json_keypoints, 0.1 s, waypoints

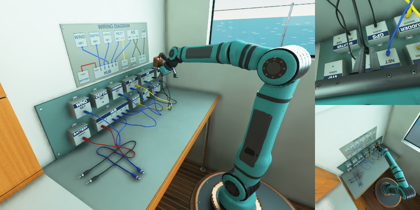R 666 -239 195, 64 -5 -76, 8 100 0, 11. Camera 107 696 531, 47 -76 -44, -86 -51 -4
{"arm": {"points": [589.0, -232.6, 286.2, 665.1, -253.8, 194.6, 667.5, -223.2, 194.7]}}

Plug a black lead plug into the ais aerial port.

{"arm": {"points": [631.2, -238.8, 283.2, 709.3, -249.0, 192.1, 709.3, -229.0, 192.1]}}
